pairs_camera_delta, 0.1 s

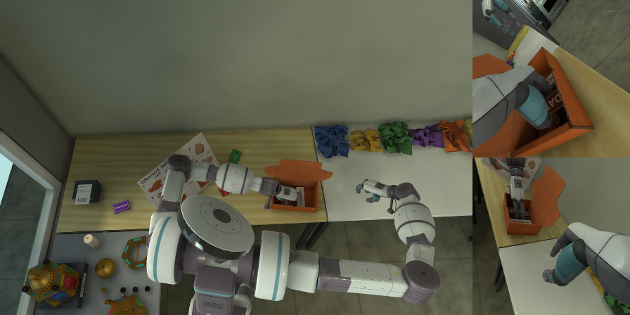R 651 193 1724, -6 42 90, -69 -67 27, 23, tips 22 28 153, 22 88 154, 9 54 93. L 276 219 1868, 3 22 97, -100 -4 4, 51, tips 21 -25 153, 29 -95 155, 6 -97 154. Base. Camera 2578, -1 -47 -88

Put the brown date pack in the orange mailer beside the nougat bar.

R: position x=+0 y=+0 z=+0 thumb thumb_x=+0 thumb_y=+0 thumb_z=+0 index index_x=+0 index_y=+0 index_z=+0 middle middle_x=+0 middle_y=+0 middle_z=+0 | L: position x=-1 y=+0 z=+2 rotation rx=+0.0 ry=-0.4 rz=+0.2 grip=+3 thumb thumb_x=+0 thumb_y=+1 thumb_z=-1 index index_x=+0 index_y=-1 index_z=+0 middle middle_x=+0 middle_y=-2 middle_z=+0 | base forward=+0 left=+0 turn_left=+0.0
